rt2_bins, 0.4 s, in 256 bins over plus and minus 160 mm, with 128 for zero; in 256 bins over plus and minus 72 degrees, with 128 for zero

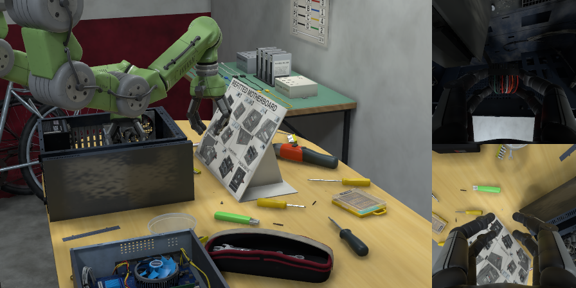R 545 -68 243, 2 -3 -100, -66 75 -3, 29, tips 19 -23 147, 18 23 147, -18 23 147, -18 -23 147. L 412 185 127, -31 -53 -79, 86 -51 0, 45, tips 19 29 146, 18 -32 146, -18 -29 146, -18 29 146. Base. Camera -318 -1373 759, 53 78 -34, 83 -56 -2

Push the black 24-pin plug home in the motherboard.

0 128 128 128 128 128 128 195 128 128 128 128 128 128 128 128 128 128 128 128 140 135 119 150 116 125 193 128 128 128 128 128 128 128 128 128 128 128 128 128 128 128
